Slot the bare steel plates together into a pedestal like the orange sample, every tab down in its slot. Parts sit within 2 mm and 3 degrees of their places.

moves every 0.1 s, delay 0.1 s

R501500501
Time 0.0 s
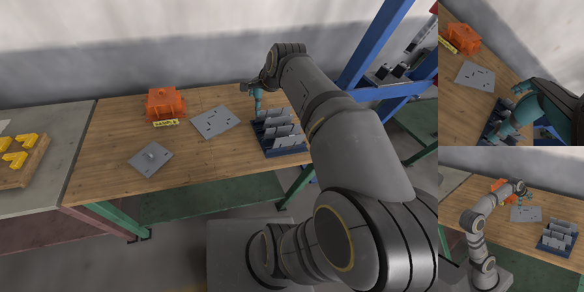C552 R530591359500600500495500600081t513490603i518589604m503590605e538546255

R501497501
R501490501e500491500
R500481500e500482500
R500475500e500475500
R501476500e500474500
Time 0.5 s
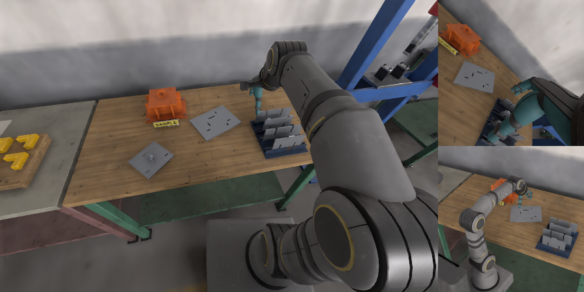C552 R530590359500600500495500600081t513490603i518589604m503590605e538545255

R501483501e500480500
hold
hold
hold
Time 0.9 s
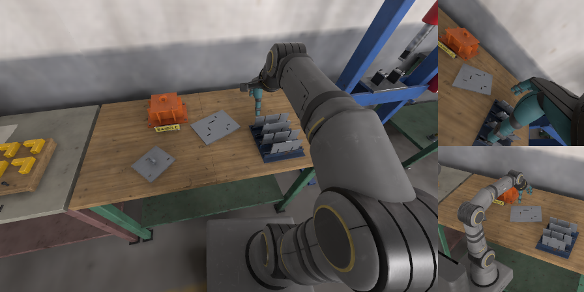C552 R530591359500600500495500600081t513490603i518589604m503590605e538546255

hold
hold
B501502500
B504512500
R500499501 B509527500
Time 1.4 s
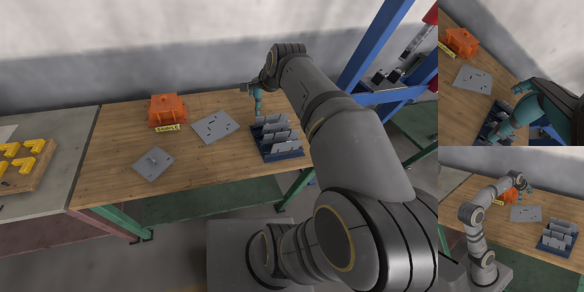C552 R529591359500600500495500600081t513490603i518589604m503590605e538546255

B514542500
B517551501
B518554501
B517550501
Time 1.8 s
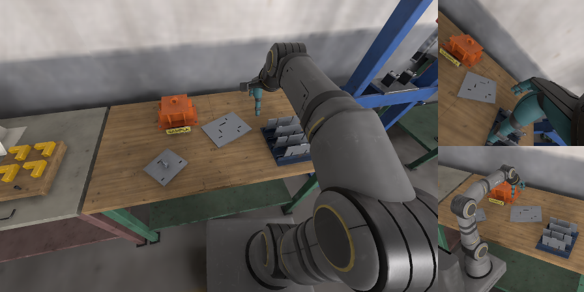C552 R530591359500600500495500600081t513490603i518589604m503590605e541546254

B514541500
B509527500
hold
hold
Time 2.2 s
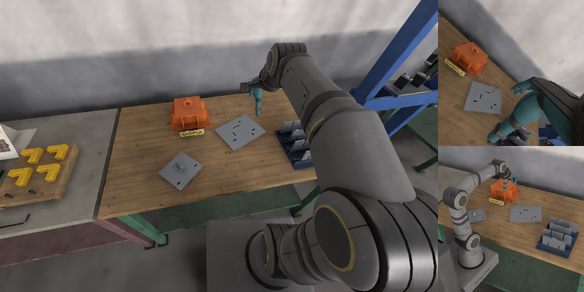C552 R530591359500600500495500600081t513490603i518589604m503590605e539546255

hold
hold
hold
hold
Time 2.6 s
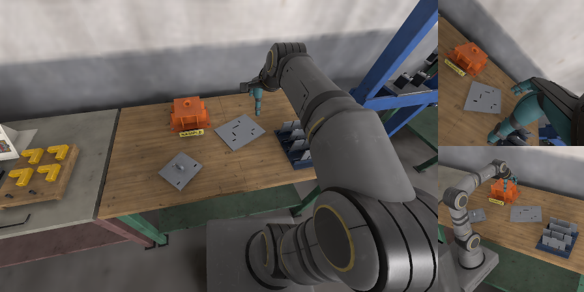C552 R530591359500600500495500600081t513490603i518589604m503590605e538546255

hold
hold
hold
Ri501500500m501500500
Ri502500500
Rm502500500
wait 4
R501500501
R505503504499499500500
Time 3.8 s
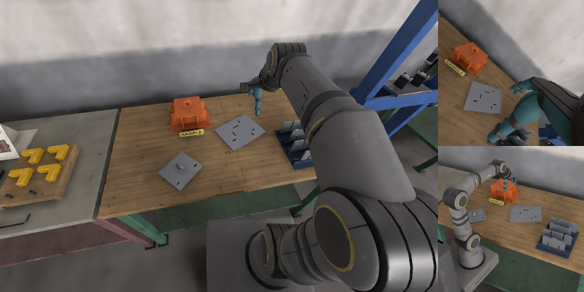C552 R530591359500600500495500600081t513490603i520589604m506590605e538546255

R514508509498498499500
R527516516497496499500
R542523523496495499500
R558531527496493500500
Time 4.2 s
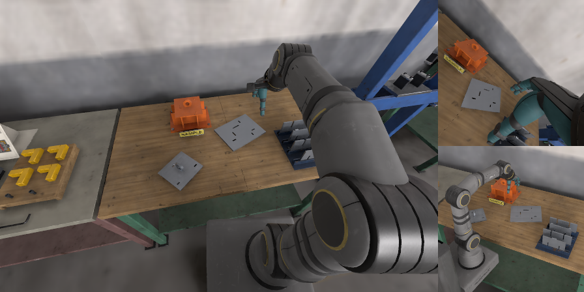C552 R538595363501600497491503600081t513490603i520589604m506590605e539546261

R573536528498493501500e516505544
R585539525501493502500e527509543
R594540519504494503500e538513538
R598540511507495503500e544516531
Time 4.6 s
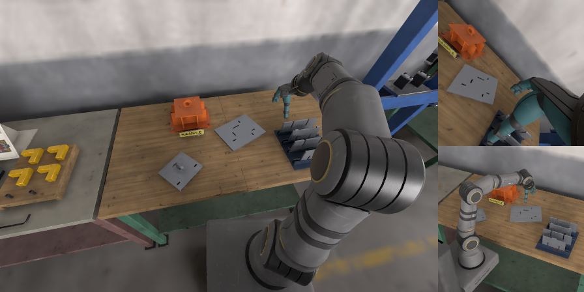C552 R566609372499600496482504598081t513490603i520589604m506590605e548549277

R592536503509497501500e544517520
R580530496510499500500
R562523494508501499500
R540514494506501499500
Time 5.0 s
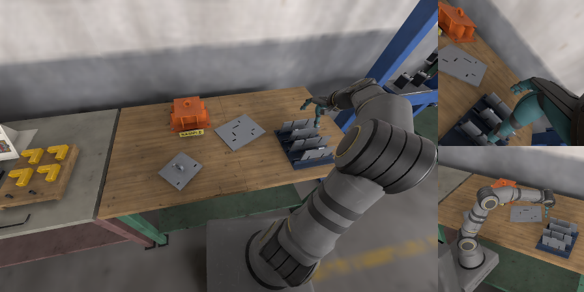C552 R595620373498600506480493598081t513490603i520589604m506590605e562555282

R519507497
R506502499
hold
hold
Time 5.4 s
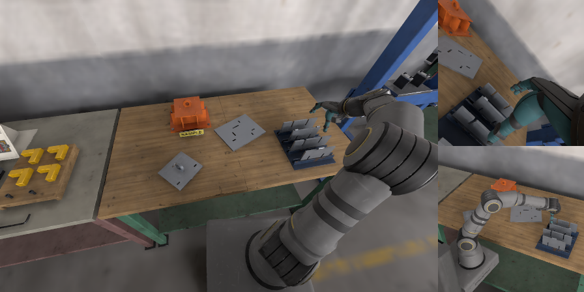C552 R600622372498600509480491598081t513490603i520589604m506590605e564556283

R502505501t500502501i500495501m500498500
R505512501t500507501i500490501m500492500
R509524502t500512501i500486501m500488500
R512533503t500512501i500488500m500488500
R514538503i500489500m500488500
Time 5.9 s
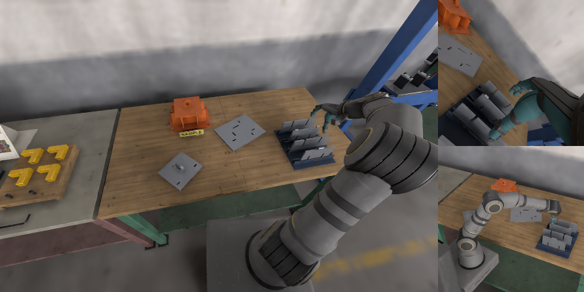C552 R602628372498600509480491598069t513497604i520577606m505580605e568558285

R514537503t500506499i500489500m500488500
R511530502t500503498i500489500m500488500
R508521501t500507499i500489500m500488500
R504510501t500510500i500494500m500493500
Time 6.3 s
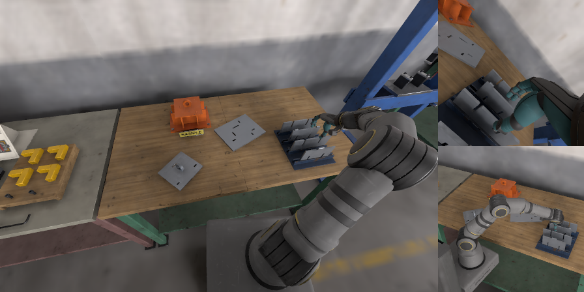C552 R607640373498600509480491598046t513506605i520563606m505566605e573563288

R501504501t500511500i500496500m500495500
Rm500499500
Rt500506499i500495499m500494499
Rt500501500i500499500m500498500
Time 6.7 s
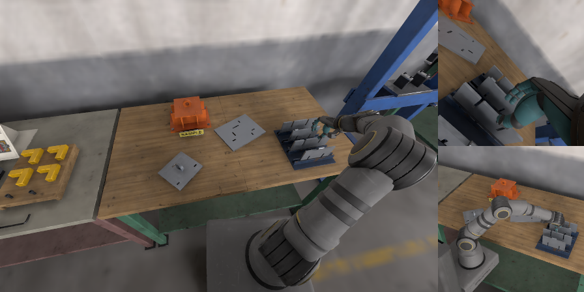C552 R607642373498600509480491598029t513517605i520558606m505560605e574564288

R500500500t500502500i500499500
R500505500t501512498i500496499m500495499
R500511500t500502500i500498500m500498500
R500520500t500501500i501500500m500501500
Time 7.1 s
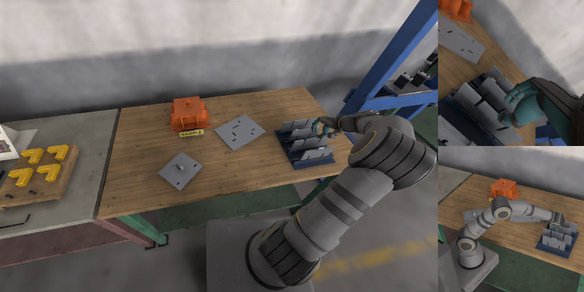C552 R607643373498600509480491598018t513524604i520554605m505555605e574564288

R500526500t500502500i500498500m500499500
R500530500t500500501i500501500m500499500
R500529501t500503500i500498500
R500524501t499500500i500501500
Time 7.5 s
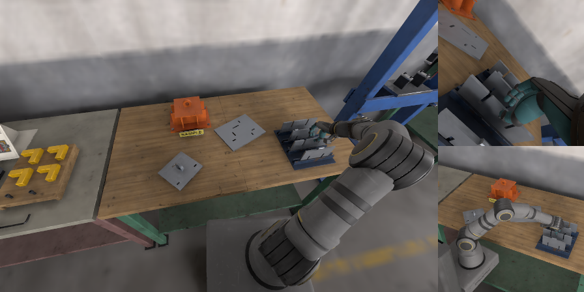C552 R607653373498600509480491598018t513524604i520554605m505554605e578568290

R500517501
R500509500
hold
hold
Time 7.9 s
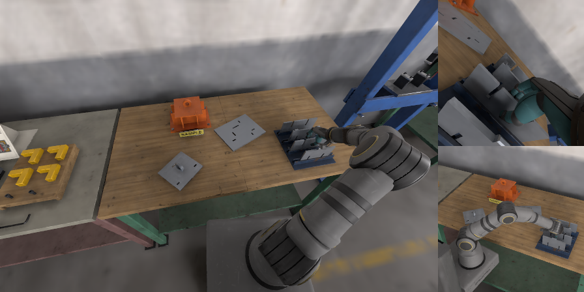C552 R607658373498600509480491598018t512524604i520554605m505554605e580570290

Rt500502500i500498500m500498500
R500500500t500504500i500496500m500496500
Rm500496500
Rt500504500i500496500m500496500
Rt500504500i500496500m500496500
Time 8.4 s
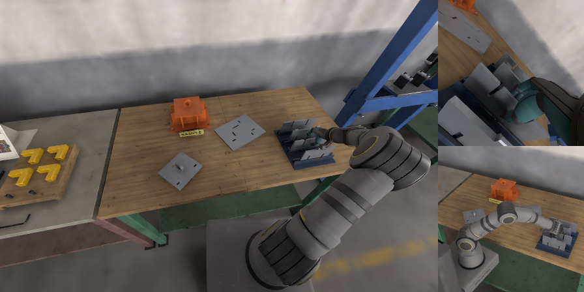C552 R607658373499600509480491598011t513527604i520551605m505551605e580570290

Ri500496500m500496500
Rt500504500i500495500m500495500
Rt500504500i500495500m500495500
Rt501500500i500497500m500499500
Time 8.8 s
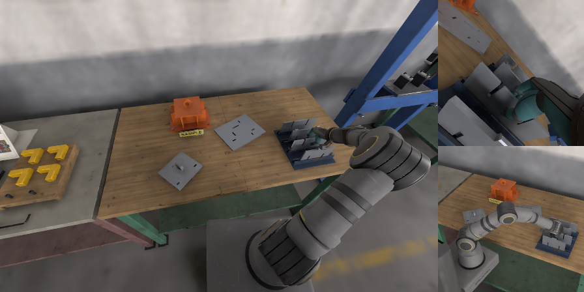C552 R607658373498600509480491598003t513530605i520546606m506546606e580570290

Rt501507498i499498499m500498499
Rt501514495i498496498m499496497
Rt502518493i498494497m499493496
Ri498493497
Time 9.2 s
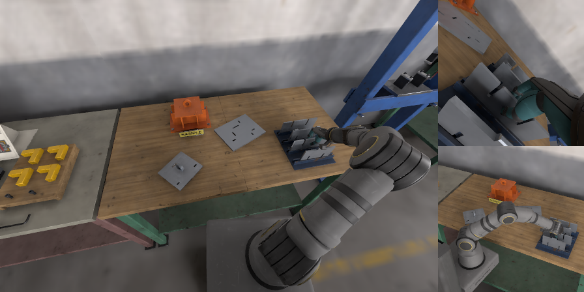C552 R607658373498600509480491598002t513531604i520546606m505546605e580570290

Rt502516494i498491497m499491496
hold
hold
R500491500
R500482500
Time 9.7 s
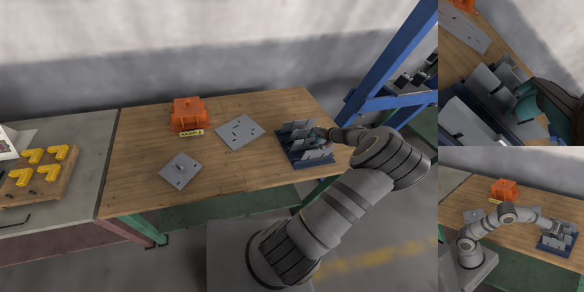C552 R607658373498600509480491598001t513531604i519545606m504545605e579570290

R500467501
R500455501500500500500
R499444500
R500442500
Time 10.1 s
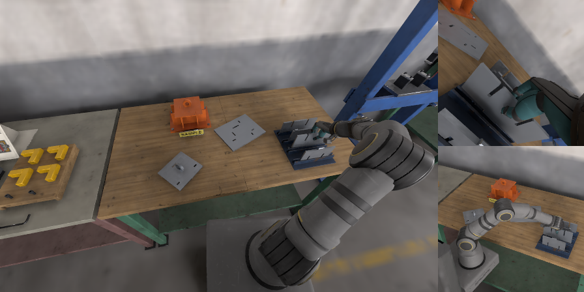C552 R607644373498600509480491598001t513531604i519545606m504545605e575565288

R499451499
R499465500t501517493i499492496m501493496
R500481500
hold
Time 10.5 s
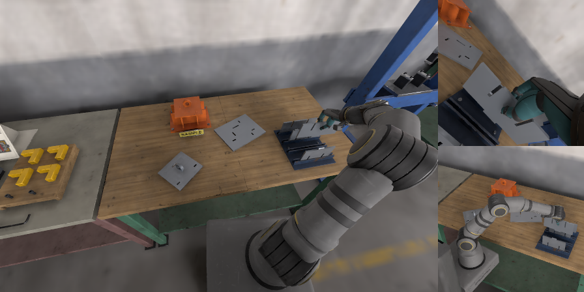C552 R607631373498600509480491598001t513532604i520545605m506545606e570561286

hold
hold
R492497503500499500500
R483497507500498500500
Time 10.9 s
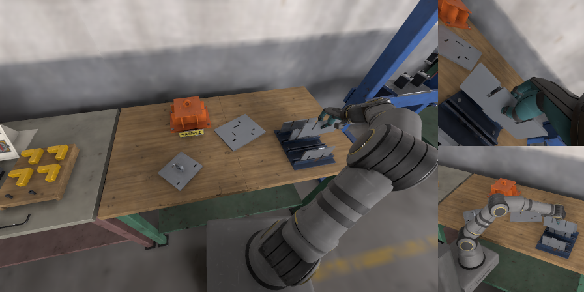C552 R607631373498600509480491598001t513532604i520545605m506545606e570561286

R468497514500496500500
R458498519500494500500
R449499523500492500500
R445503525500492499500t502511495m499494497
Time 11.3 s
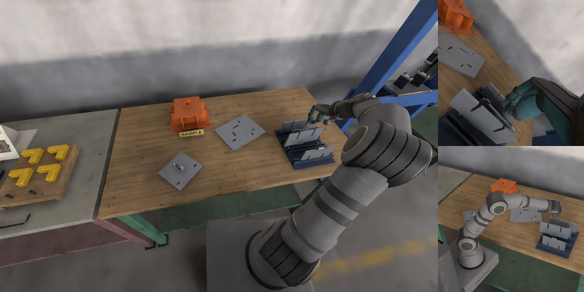C552 R594630380498600509473491596000t512538602i520542604m506543604e567559288

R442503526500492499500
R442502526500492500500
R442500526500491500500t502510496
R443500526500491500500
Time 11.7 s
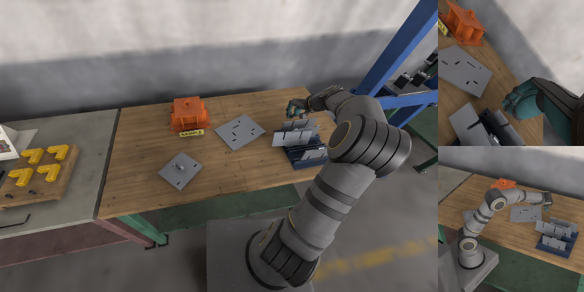C552 R573631389498600508464491593000t513538602i520542604m506542604e562560293

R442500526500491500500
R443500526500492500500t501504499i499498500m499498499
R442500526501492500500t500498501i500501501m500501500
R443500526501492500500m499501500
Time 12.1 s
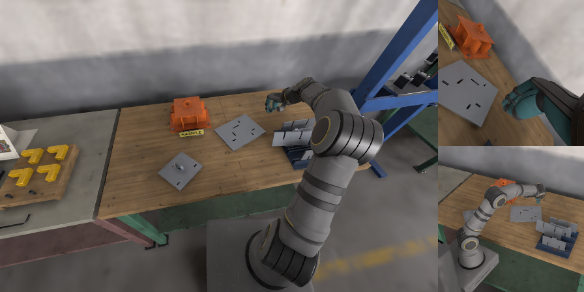C552 R549631399497600508453492588000t512536603i520543605m505543604e556562299

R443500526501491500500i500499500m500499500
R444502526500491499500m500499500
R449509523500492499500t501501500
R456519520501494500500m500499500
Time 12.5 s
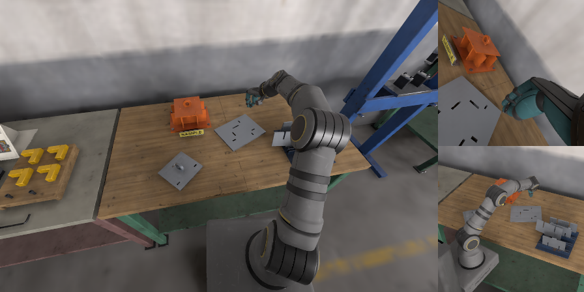C552 R530633408497600507444492582000t513535604i520543605m505543605e550569308

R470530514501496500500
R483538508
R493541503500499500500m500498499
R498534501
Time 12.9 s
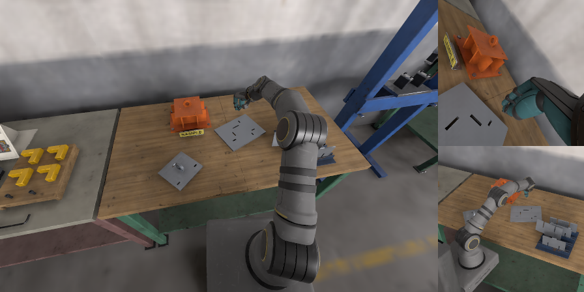C552 R523646411497600508441492581000t513535604i520543605m505543605e547576313

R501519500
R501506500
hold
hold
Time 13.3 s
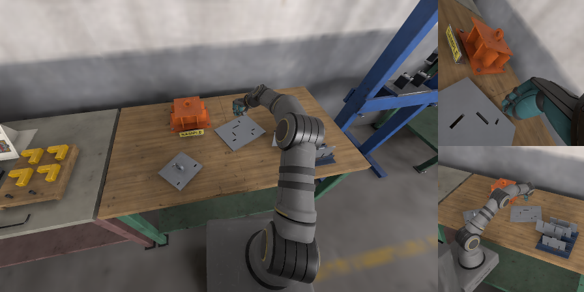C552 R523649411497600508441492581000t513535604i520543605m505543605e548578315

R503494498t500499500i500501500m500502500
R506487495t500492501i501508501m500508501
R511474490t500487500i501513500m500512500
R517464485t500488500i500512500m500513500
R526458480500502500500t500492500i499508500
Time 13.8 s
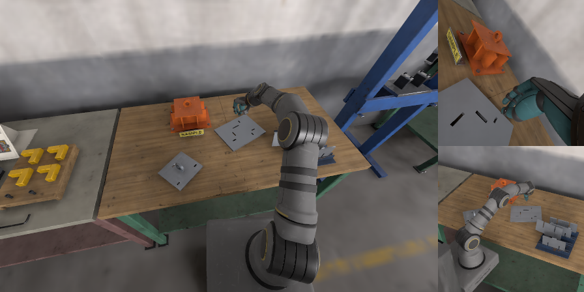C552 R526643409497600508441492581012t513527604i521552605m505551605e549572311

R534459476499504500500
R542468473499507500500
R548478471499509501500
R552487470500510501500
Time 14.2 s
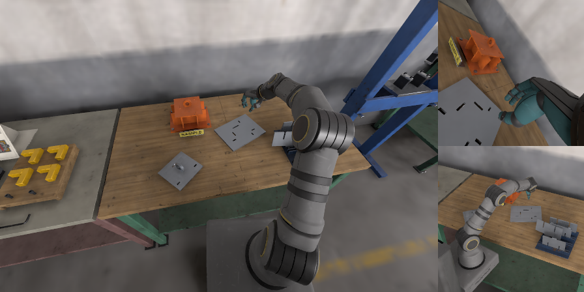C552 R540629399497600508448492585024t513521604i520557606m505558605e553562300

R554492470500511501500
R555495470499511500500
R555496470499512500500
R554496470499512500500
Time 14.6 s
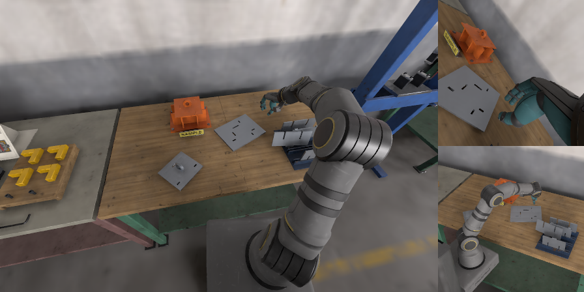C552 R557627390497600509458491590024t513521604i520557606m505558605e557556290

R554496470500512500500
R554496470500512500500
R554496471500512501500
R552496472499511501500
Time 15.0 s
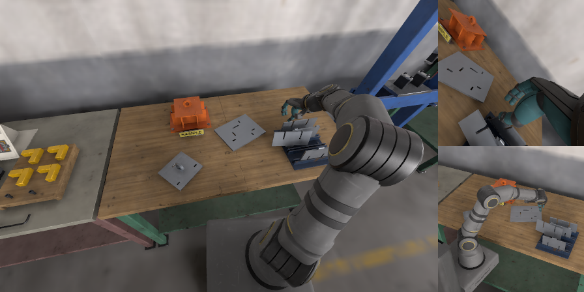C552 R577626379498600509473491596024t513521604i520557606m505558605e559553283

R548497474499510501500
R538497479499508500500
R527498485500506500500
R515499492
